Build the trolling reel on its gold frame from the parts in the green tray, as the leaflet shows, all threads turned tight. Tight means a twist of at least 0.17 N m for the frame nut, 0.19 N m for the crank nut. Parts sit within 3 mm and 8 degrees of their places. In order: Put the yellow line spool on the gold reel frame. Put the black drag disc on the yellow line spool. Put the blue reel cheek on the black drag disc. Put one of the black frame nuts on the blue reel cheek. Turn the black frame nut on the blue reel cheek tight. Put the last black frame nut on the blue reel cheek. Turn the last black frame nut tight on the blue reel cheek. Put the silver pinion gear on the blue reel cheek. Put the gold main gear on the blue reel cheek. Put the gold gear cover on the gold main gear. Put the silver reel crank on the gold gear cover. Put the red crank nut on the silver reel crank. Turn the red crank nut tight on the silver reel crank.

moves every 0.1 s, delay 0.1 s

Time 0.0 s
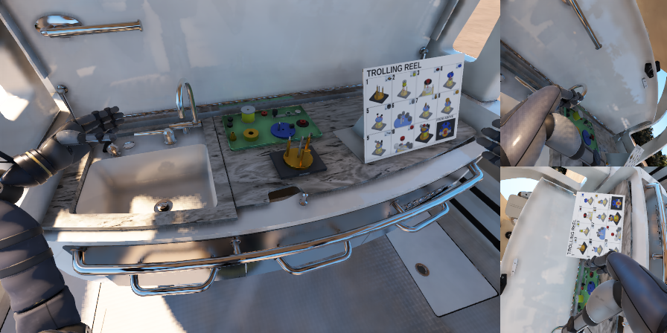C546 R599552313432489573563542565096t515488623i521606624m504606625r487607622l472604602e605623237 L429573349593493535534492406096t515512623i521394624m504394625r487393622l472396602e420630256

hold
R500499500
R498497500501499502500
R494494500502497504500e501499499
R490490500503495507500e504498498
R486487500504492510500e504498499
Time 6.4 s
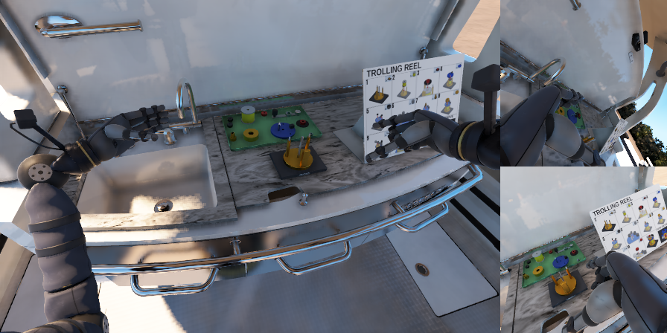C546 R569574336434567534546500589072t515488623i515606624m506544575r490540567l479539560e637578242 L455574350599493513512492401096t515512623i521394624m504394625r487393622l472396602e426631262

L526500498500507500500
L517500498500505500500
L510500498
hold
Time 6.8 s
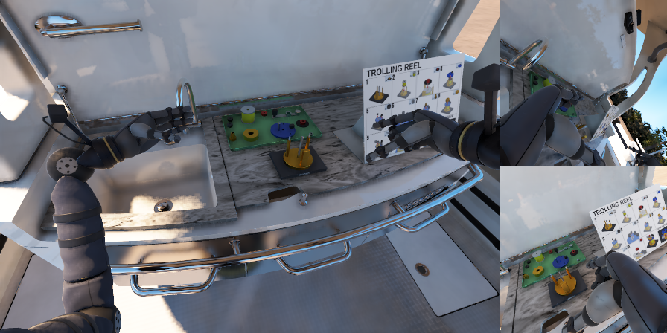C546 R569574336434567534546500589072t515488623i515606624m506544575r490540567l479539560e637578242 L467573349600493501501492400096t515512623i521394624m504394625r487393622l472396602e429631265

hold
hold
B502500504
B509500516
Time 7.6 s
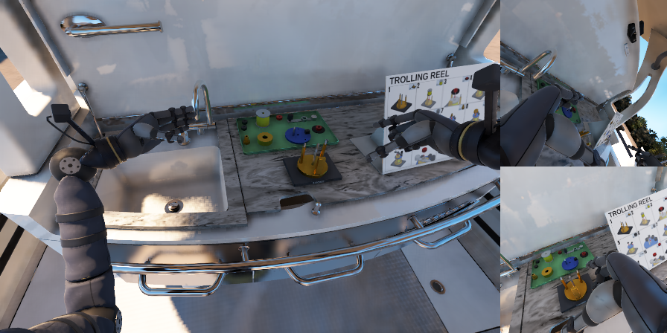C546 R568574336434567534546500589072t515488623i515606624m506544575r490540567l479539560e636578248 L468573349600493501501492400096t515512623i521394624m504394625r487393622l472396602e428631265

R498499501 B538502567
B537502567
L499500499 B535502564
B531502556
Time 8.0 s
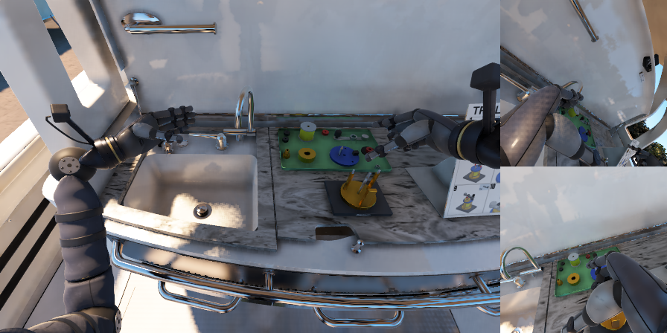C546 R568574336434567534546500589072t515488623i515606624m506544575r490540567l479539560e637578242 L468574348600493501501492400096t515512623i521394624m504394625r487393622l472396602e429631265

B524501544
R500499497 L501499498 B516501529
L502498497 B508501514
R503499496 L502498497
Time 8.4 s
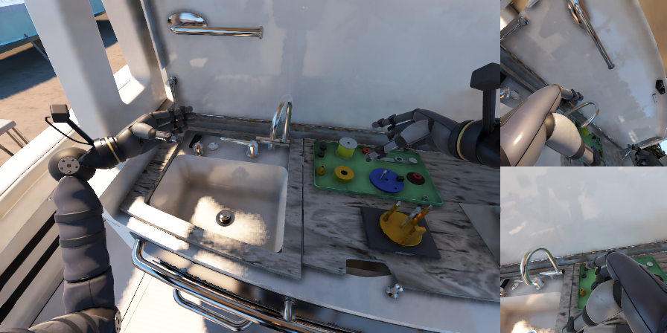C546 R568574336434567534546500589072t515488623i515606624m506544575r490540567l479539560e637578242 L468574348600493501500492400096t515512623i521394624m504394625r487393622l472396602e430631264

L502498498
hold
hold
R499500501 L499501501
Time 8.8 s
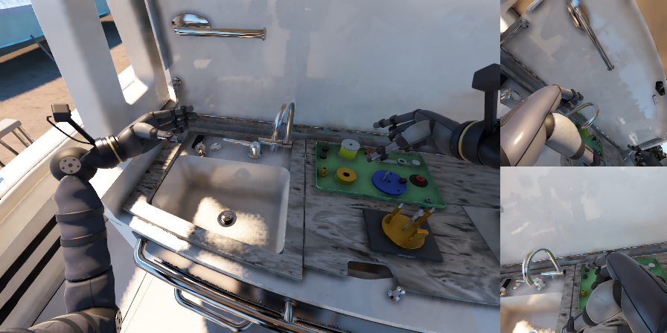C546 R569574336434567534546500589072t515488623i515606624m506544575r490540567l479539560e637578242 L468573349600493501501492400096t515512623i521394624m504394625r487393622l472396602e430631265

hold
hold
hold
hold
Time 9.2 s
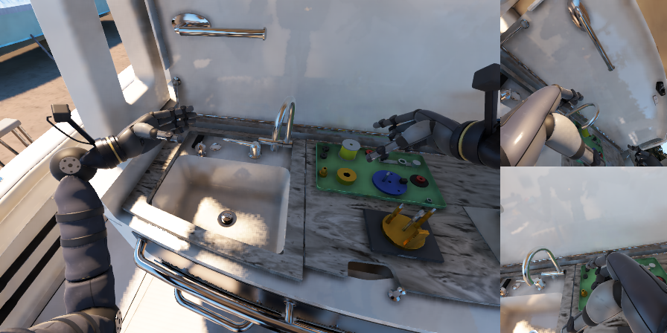C546 R569574336434567534546500589072t515488623i515606624m506544575r490540567l479539560e637578242 L468573349600493501501492400096t515512623i521394624m504394625r487393622l472396602e430631265

R503503505t500502500i500499500 B500500500
R507507510t500510502i500491502
R511511517499501498500t500513501i500488501
R516516524498502496500t500515501i500485501
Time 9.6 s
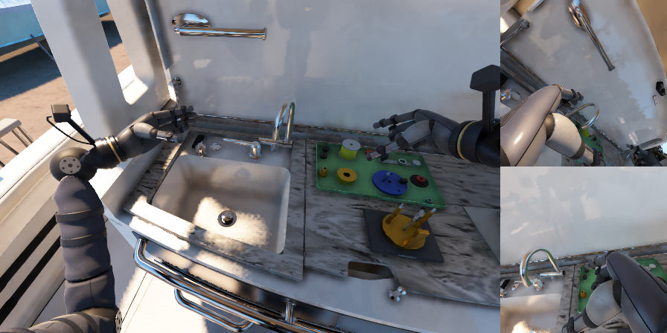C546 R570575338434567534546500589067t515491624i515602625m506544575r490540567l479539560e637578242 L468573348600493501501492400096t515512623i521394624m504394625r487393622l472396602e430631265

R520520532496504493500t500509501i500491501m500500499r500500499l500500499
R524524538495506490500t500501500i500498500
R525526541494506488500t500504500i500496500
R526526542493506488500t500517499i500483499m500500498r500501498l500500498
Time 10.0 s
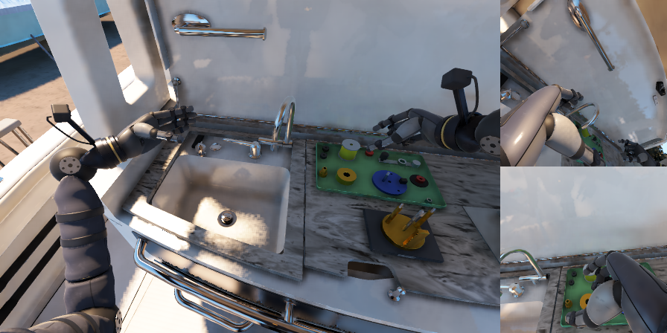C546 R581586354445577533552500586048t515504625i515589626m506544574r490540566l479539559e631583254 L468573348600493501501492400096t515512623i521394624m504394625r487393622l472396602e430631265

R526527542492507488500t499500500i500498500m500500501r500501500l500500501
R525528542493507488500t500496500i500505500r500500501l500500501
R521527538494506489500
R517526532494505491500
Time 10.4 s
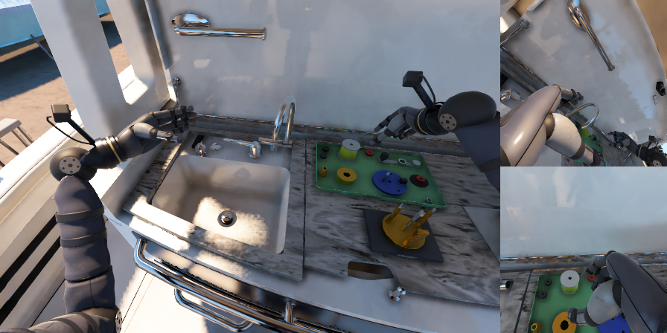C546 R593599372462588527559500581043t515507625i515586626m506544574r490540566l478539560e623584268 L468573348600493501501492400096t515512623i521394624m504394625r487393622l472396602e430631265

R511525525496504494500
R506524519498503496500e488501514
R502519512
R499512506500501499500
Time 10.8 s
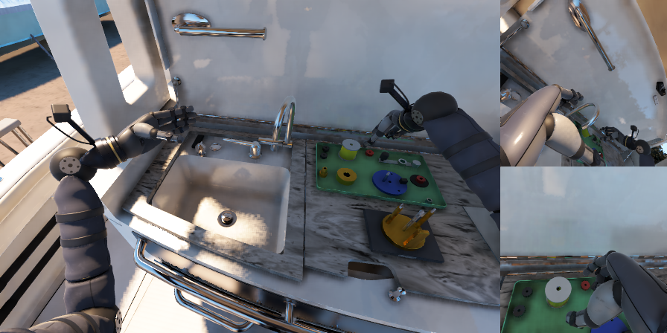C546 R597609381470592523563501578046t515505625i515588626m506544575r490540566l478539560e618584275 L468573348600493501501492400096t515512623i521394624m504394625r487393622l472396602e430631265

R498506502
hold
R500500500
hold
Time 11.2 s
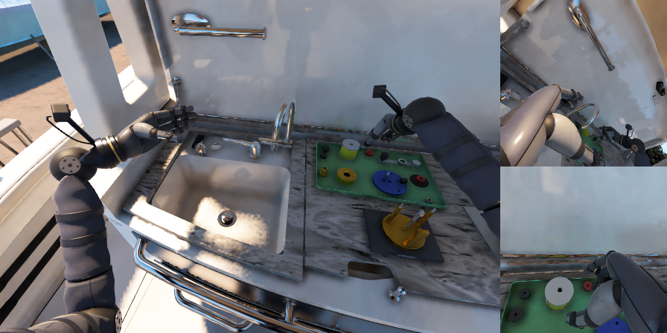C546 R597612383471593523563500578046t515505625i515588626m506544575r490540566l478539560e616585276 L468573348600493501501492400096t515512623i521394624m504394625r487393622l472396602e430631265

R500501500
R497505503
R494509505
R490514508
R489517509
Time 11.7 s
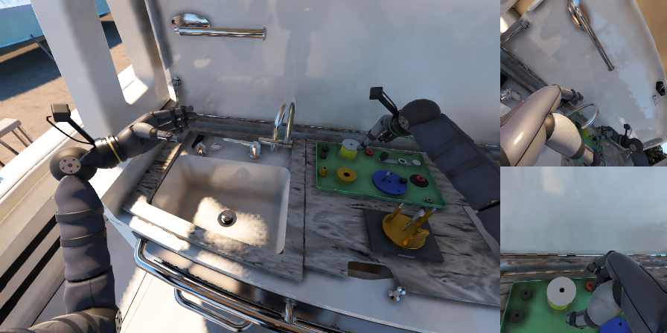C546 R596614384471593523563500577046t515505625i515588626m506544575r490540566l478539560e615586277 L468573349600493501501492400096t515512623i521394624m504394625r487393622l472396602e430631265

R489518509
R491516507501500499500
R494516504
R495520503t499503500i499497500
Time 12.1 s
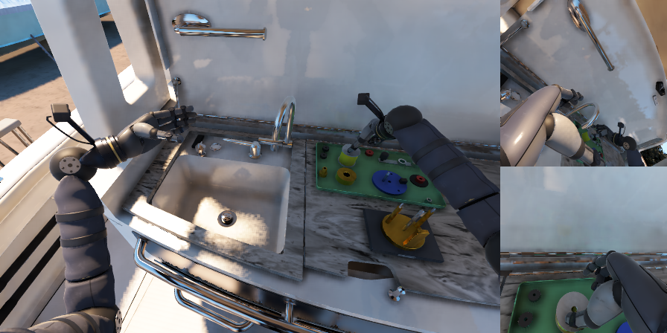C546 R591620389471592524563499578047t516504625i515588626m506544575r490540566l478539560e610588281 L468573349600493501501493400096t515512623i521394624m504394625r487393622l472396602e430631266

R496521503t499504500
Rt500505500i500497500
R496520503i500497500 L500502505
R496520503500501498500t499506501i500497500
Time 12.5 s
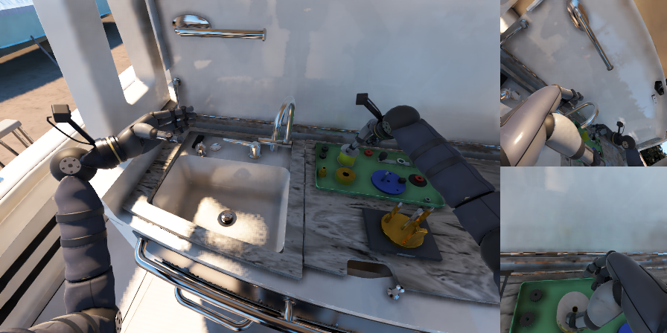C546 R591620390469592523563501578046t515504624i515585626m506544575r490540566l478539560e610588282 L468573349600493501501493400096t515512623i521394624m504394625r487393622l472396602e430631266

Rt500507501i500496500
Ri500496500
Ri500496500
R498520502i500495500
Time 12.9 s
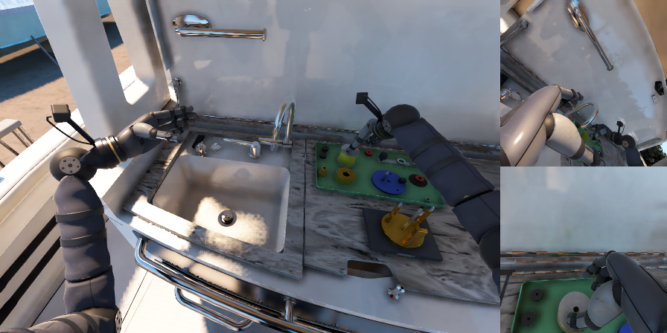C546 R591620390469592523562502578043t514505624i515581626m506544575r490540566l478539560e610588283 L468573349600493501501493400096t515512623i521394624m504394625r487393622l472396602e430631266

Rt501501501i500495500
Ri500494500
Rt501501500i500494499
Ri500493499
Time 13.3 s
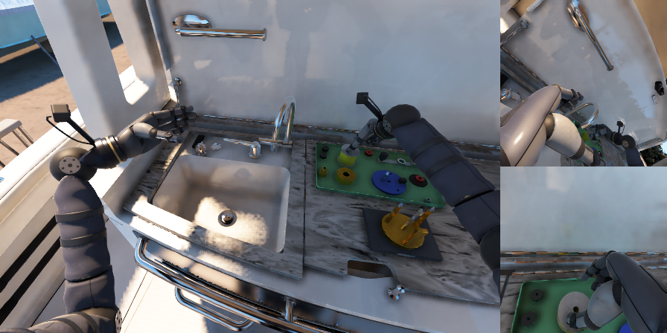C546 R591620390469592523562502578041t514504624i515575626m506544575r490540566l478539560e610588282 L468573349600493501501493400096t515512623i521394624m504394625r487393622l472396602e430631266

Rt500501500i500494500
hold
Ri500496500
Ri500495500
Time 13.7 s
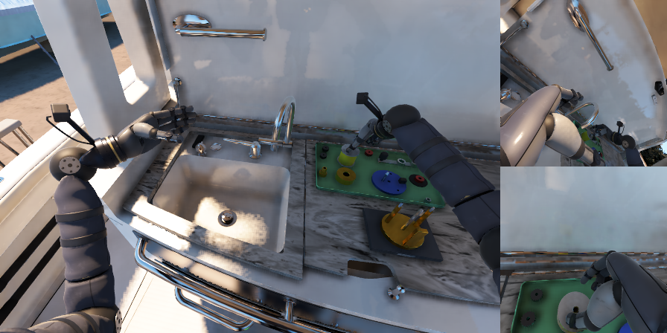C546 R591620390469592523563502578037t515504624i515568626m506544575r490540566l478539560e610588282 L468573349600493501501493400096t515512623i521394624m504394625r487393622l472396602e430631266

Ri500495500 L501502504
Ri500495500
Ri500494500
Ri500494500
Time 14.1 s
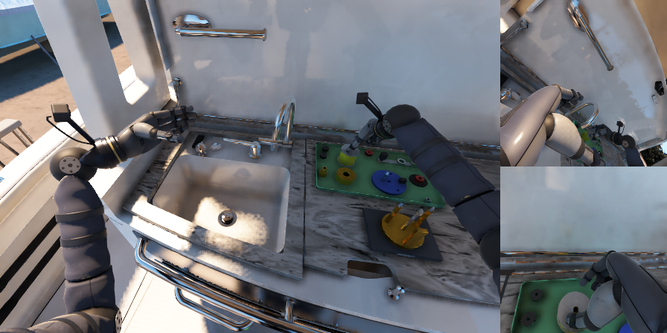C546 R591620390469592523563502578035t515504624i515563626m506544575r490540566l478539560e610588282 L468573349600493501501493400096t515512623i521394624m504394625r487393622l472396602e430631266

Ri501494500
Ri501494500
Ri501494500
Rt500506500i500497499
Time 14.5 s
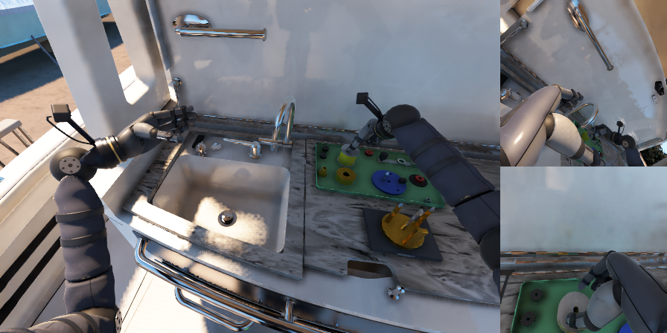C546 R591620390469592523563502578031t515504624i516556626m506544575r490540566l478539560e610588282 L468573349600493501501493400096t515512623i521394624m504394625r487393622l472396602e430631266

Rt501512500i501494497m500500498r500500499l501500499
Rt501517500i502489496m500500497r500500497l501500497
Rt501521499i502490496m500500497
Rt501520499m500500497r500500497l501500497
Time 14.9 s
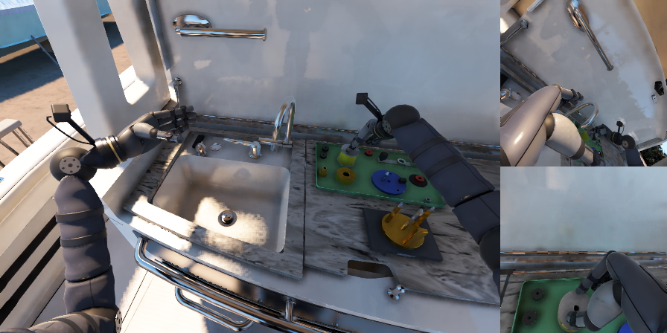C546 R591620390469592523562502578022t515506624i518544623m506544573r490540565l479539558e610588282 L468573349600493501501493400096t515512623i521394624m504394625r487393622l472396602e430631267

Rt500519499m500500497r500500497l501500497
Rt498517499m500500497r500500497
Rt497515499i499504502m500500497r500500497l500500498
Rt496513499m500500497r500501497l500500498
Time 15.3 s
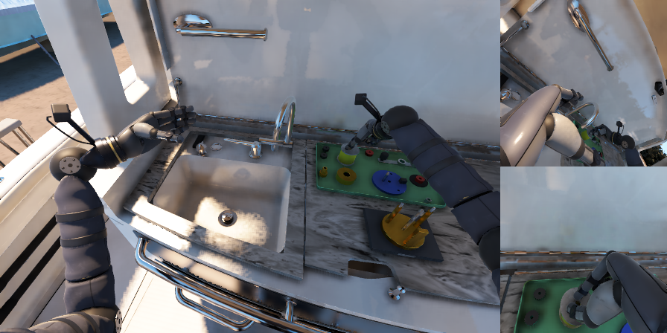C546 R590620390469592523563501578008t520517624i519535619m506544569r490540561l479539555e610588282 L468573349600492501501493400096t515512623i521394624m504394625r487393622l472396602e430631266

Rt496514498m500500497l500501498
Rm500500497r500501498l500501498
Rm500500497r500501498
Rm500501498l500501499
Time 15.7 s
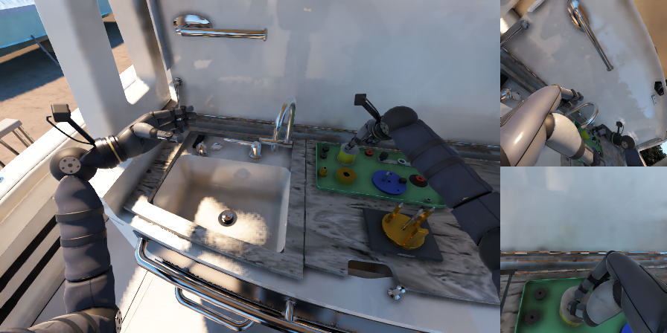C546 R590620390469592524563501578006t520521623i519539621m506544565r490541558l479540552e610589282 L468573349600492501501493400096t515512623i521394624m504394625r487393622l472396602e430631266

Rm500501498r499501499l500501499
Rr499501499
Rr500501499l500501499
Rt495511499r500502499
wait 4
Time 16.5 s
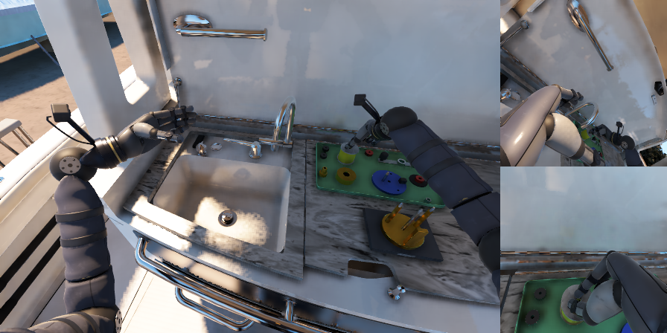C546 R590620390469592524563501578005t521522624i519539621m506545562r490543556l478542550e610589282 L468573349600492501501493400096t515512623i521394624m504394625r487393622l472396602e430631267

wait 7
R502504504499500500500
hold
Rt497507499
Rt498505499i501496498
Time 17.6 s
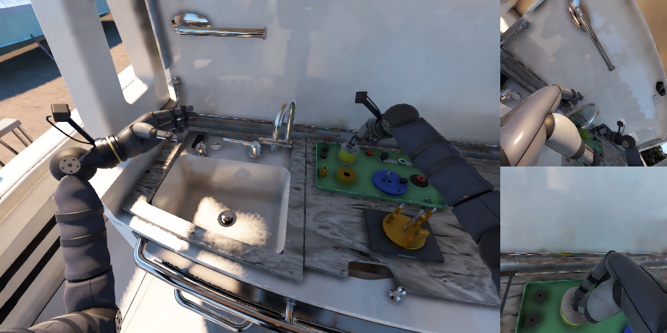C546 R589620389468592523562502578000t518528623i518541622m506545562r490543556l478542550e609588281 L468573348600493501501492400096t515512623i521394624m504394625r487393622l472396602e430631265

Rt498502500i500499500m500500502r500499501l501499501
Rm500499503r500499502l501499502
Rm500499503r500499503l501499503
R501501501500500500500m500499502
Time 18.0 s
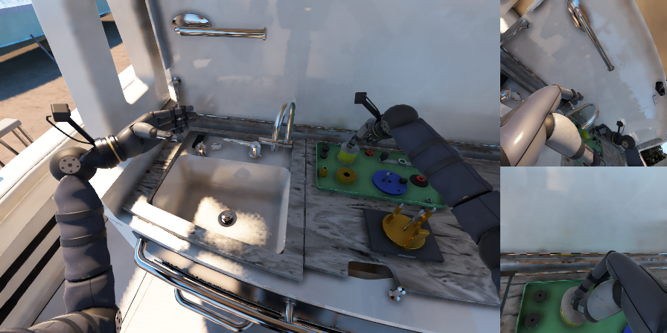C546 R590620390469592523563501578000t518529623i518541622m506544565r490542557l479541552e609588281 L468573349600493501501492400096t515512623i521394624m504394625r487393622l472396602e430631265

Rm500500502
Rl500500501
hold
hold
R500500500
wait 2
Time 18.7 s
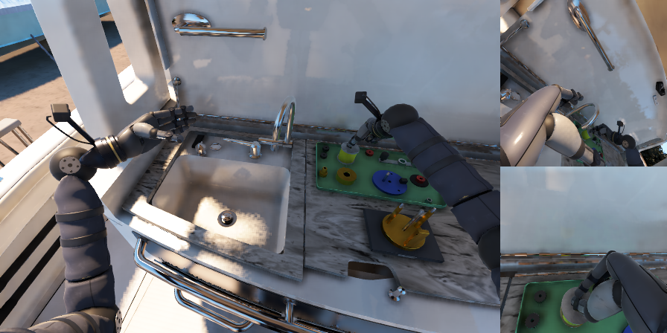C546 R589620390469592523563501578000t517528624i518541622m506544567r490542560l478541554e609588281 L468573348600493501501492400096t515512623i521394624m504394625r487393622l472396602e430631265

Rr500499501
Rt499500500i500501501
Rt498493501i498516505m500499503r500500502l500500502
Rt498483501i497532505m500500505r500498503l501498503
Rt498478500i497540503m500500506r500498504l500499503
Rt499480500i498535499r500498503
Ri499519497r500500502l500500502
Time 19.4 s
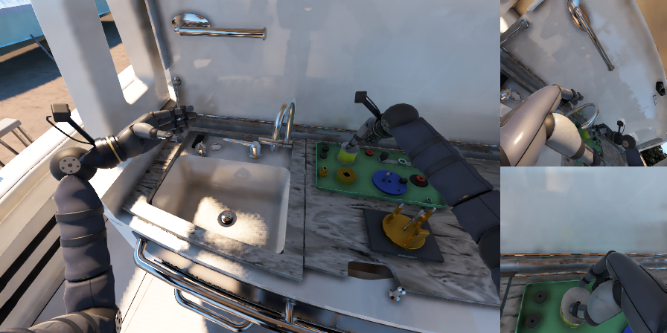C546 R589620390469592523563501578027t516515625i516569628m506544572r490540563l479539557e609588281 L468573349600493501501492400096t515512623i521394624m504394625r487393622l472396602e430631265

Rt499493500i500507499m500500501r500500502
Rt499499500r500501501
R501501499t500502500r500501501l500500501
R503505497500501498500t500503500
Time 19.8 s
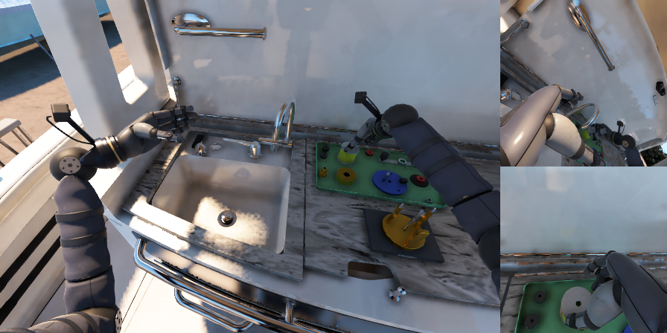C546 R589620389469592523563501578048t515503624i515588626m506544574r490540565l478539559e609588281 L468573348600493501501492400096t515512623i521394624m504394625r487393622l472396602e430631265

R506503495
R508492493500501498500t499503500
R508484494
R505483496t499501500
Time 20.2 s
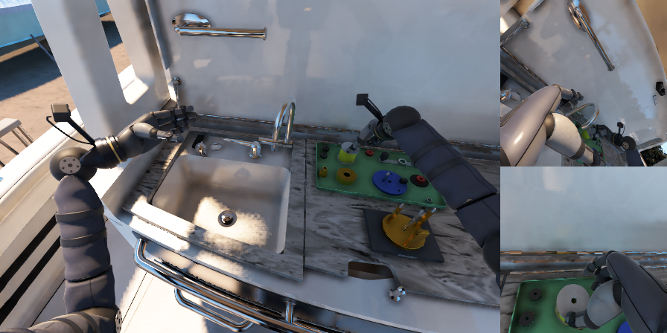C546 R592619387471593524564500577046t516505624i515588626m506544574r490540566l478539559e611588279 L468573348600493501501492400096t515512623i521394624m504394625r487393622l472396602e430631265

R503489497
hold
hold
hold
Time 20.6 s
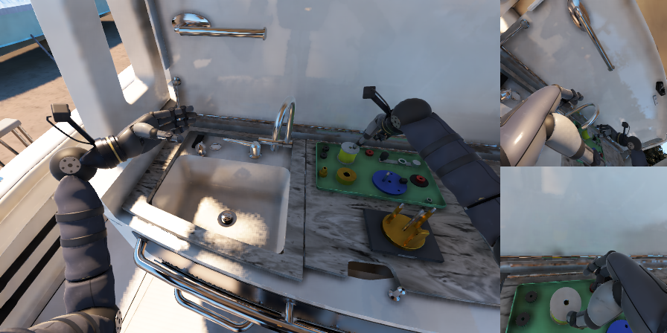C546 R593614386472593524564500577045t515506624i515588626m506544574r490540566l478539559e613587279 L468573348600493501501492400096t515512623i521394624m504394625r487393622l472396602e430631265

R498501501500490500500
R496501501500480501500
R496501501500476501500
R496501501500474500500
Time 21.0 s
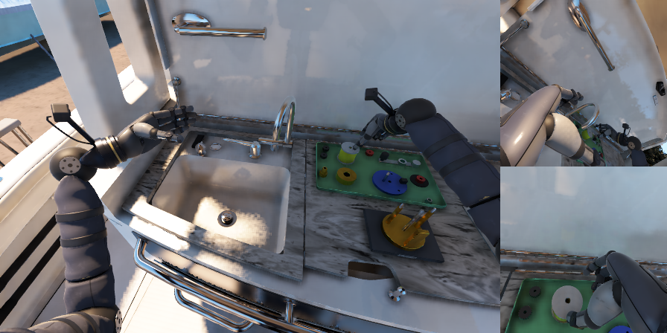C546 R592615386467593518547500588045t515506624i515588626m506544574r490540566l478539559e613586278 L468573348600493501501492400096t515512623i521394624m504394625r487393622l472396602e430631265

R495502501500476500500
R495501501500481501500
R497501500500489500500
R500500500
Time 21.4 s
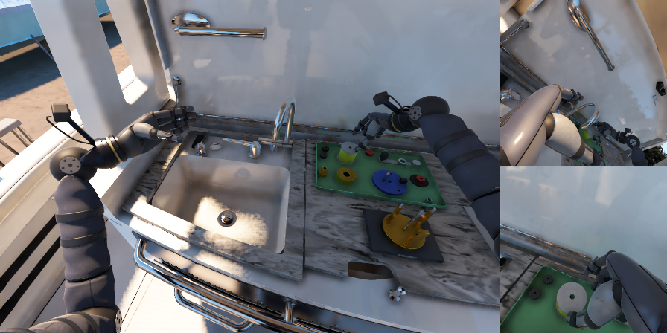C546 R590615386463593507519501598045t515506624i515588626m506544574r490540566l478539559e612584280 L468573348600493501501492400096t515512623i521394624m504394625r487393622l472396602e430631265

hold
hold
R502500498
R504500496
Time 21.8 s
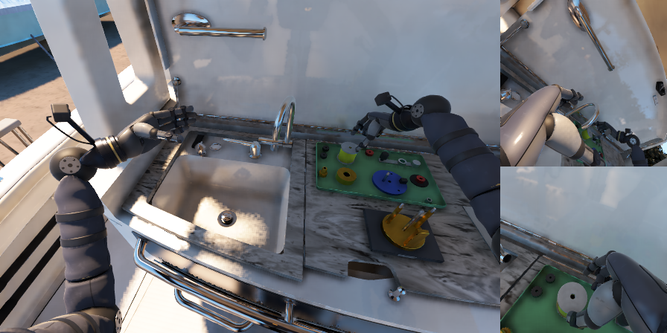C546 R590615386463593506516500599045t515506624i515588626m506544574r490540566l478539559e612584281 L468573348600493501501492400096t515512623i521394624m504394625r487393622l472396602e430631265

R504500496
R503500497
R502500498
hold
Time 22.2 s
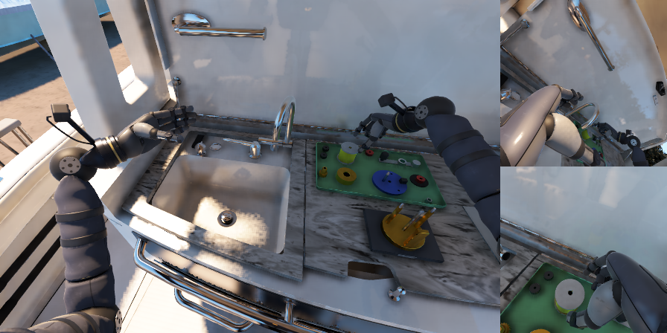C546 R592615385463593506516500599045t515506624i515588626m506544574r490540566l478539559e613584279 L468573348600493501501492400096t515512623i521394624m504394625r487393622l472396602e430631265

hold
R497507500
R495513501
R493517501
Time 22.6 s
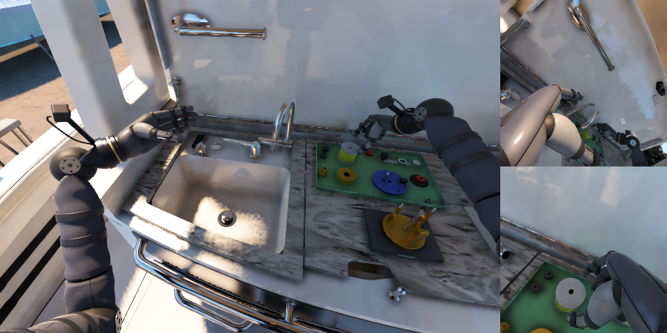C546 R591618385463593506516500599045t515506624i515588626m506544574r490540566l478539559e613586279 L468573348600493501501492400096t515512623i521394624m504394625r487393622l472396602e430631265

R493517501
R494514501
R496510501
R498505500
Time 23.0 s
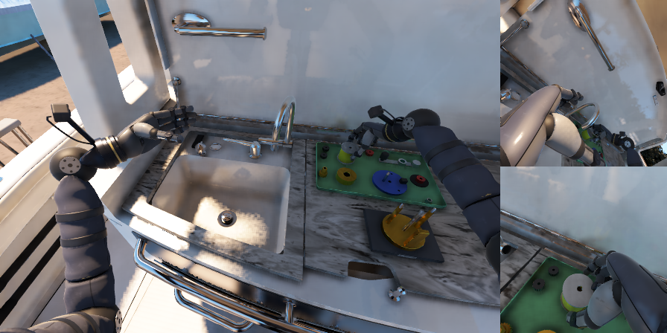C546 R588625386463593506516500599045t515506624i515588626m506544574r490540566l478539559e611588279 L468573348600493501501492400096t515512623i521394624m504394625r487393622l472396602e430631265

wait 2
Rt500504500i500498500
Ri500497500
Rt500504500i500497500
Rt500504500i500497500
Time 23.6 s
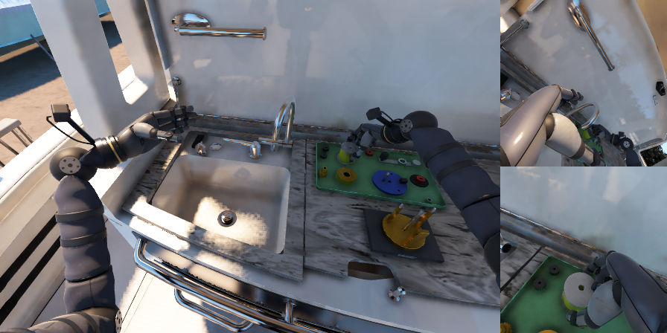C546 R588625385463593506516500599040t515510624i515585626m506544574r490540566l478539559e611589279 L468573348600493501501492400096t515512623i521394624m504394625r487393622l472396602e430631265

Rt500504500i500497500
Rt500504500i500496500
Rt500503500i500496500
Rt501503500i500496500
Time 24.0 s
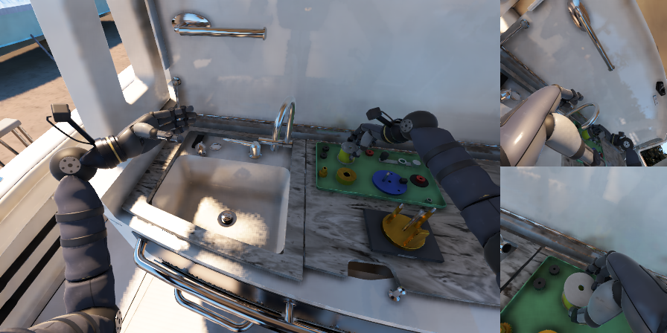C546 R588625385463593506516500599034t515514624i515581626m506544574r490540566l478539559e611589279 L468573348600493501501492400096t515512623i521394624m504394625r487393622l472396602e430631265

Rt501503500i500495500
Rt500499500i500495500
Rt500501500i500498500
Rt500506499i500494499m500500499r500500499l501500499
Rt501512499i501491499m500500497r500500497l501500497
Rt501513498i501489498
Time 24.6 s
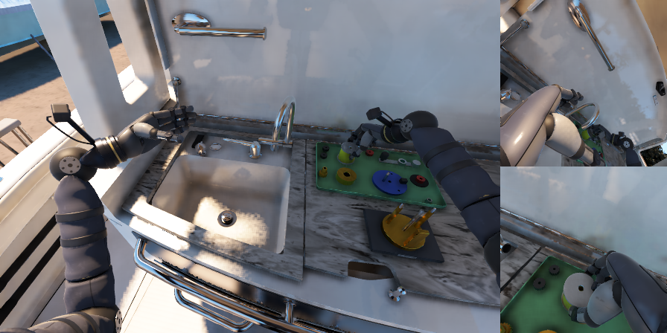C546 R588625385463593506516500599031t515515624i515578626m506544573r490540565l479539558e611589279 L468573348600493501501492400096t515512623i521394624m504394625r487393622l472396602e430631265

Rt501513498i501488498m500500497r500500497l501500497
Rm500500497r500500497l501500498
Rm500500497l500500498
Rm500500497r500500497l500500498
hold
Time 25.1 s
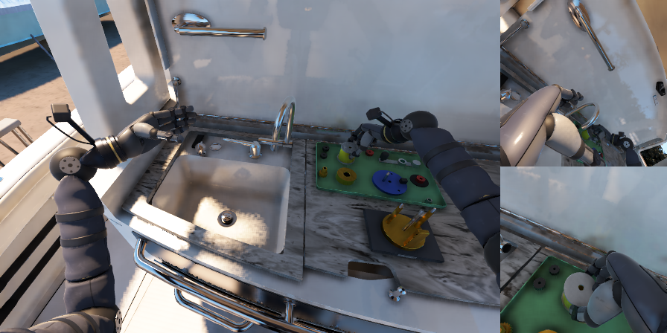C546 R588625385463593506516500599030t515516624i515578625m506544568r490540560l479539554e611589279 L468573348600493501501492400096t515512623i521394624m504394625r487393622l472396602e430631265

R500499500m500500497r500501497l500501498
R500493500
R500485500m500500497l500501498e505491500
R500474498500499501500r499501498
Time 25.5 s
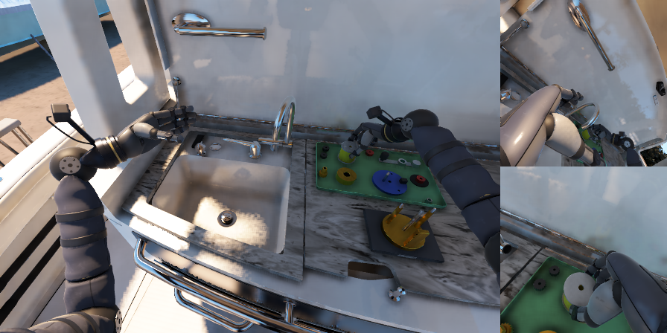C546 R588622385463593506516500599030t515516624i515578625m506544565r491541558l479540552e612587279 L468573348600493501501492400096t515512623i521394624m504394625r487393622l472396602e430631265

R501465494500497501500
R504459484500493501500m500501499r499501499l500501499
R507457473500489501500
R510463461500486501500
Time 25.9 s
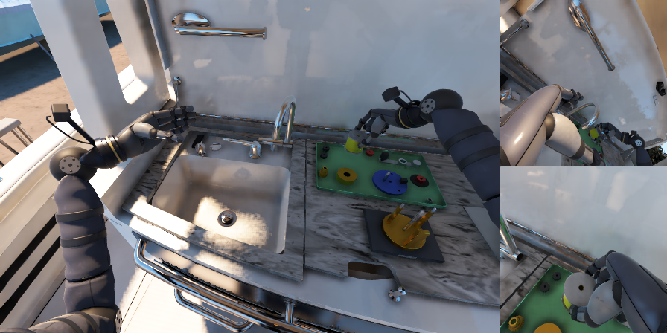C546 R589608380462592503508500600030t515516624i515578625m506545563r490542556l478541551e615583278 L468573348600493501500492400096t515512623i521394624m504394625r487393622l472396602e430631265

R511472452500484501500t500512499r500501499
R512480446500482502500
R513484444499482502500
R513487444499482502500
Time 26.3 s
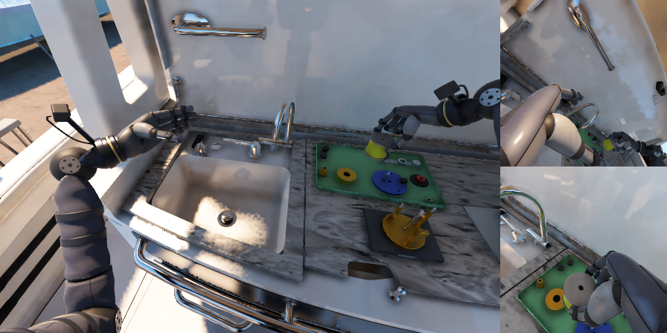C546 R594595356461592493481500598030t514516624i515578625m506545563r490542556l478542551e629580262 L468573348600493501500492400096t515512623i521394624m504394625r487393622l472396602e430631265

R512487445499482502500e520491464
R512487445499482501500e518489465
R512488445499483501500e516488465
R510492450498486502500e513489466
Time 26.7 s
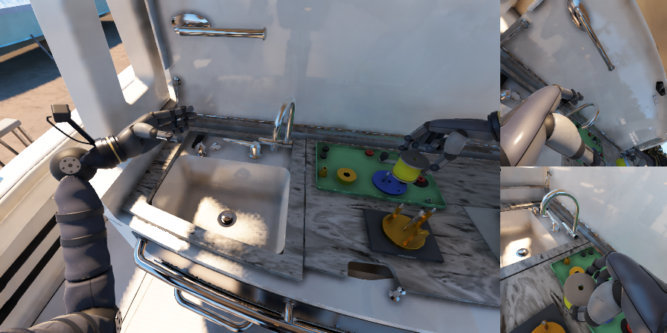C546 R599590331463591482456500590030t514516624i515578625m506545563r490543556l478542551e637575245 L468573348600493501500492400096t515512623i521394624m504394625r487393622l472396602e430631265

R509496458498489501500e511486467
R508503467499493501500e509486469
R506508474499496501500
R503509485
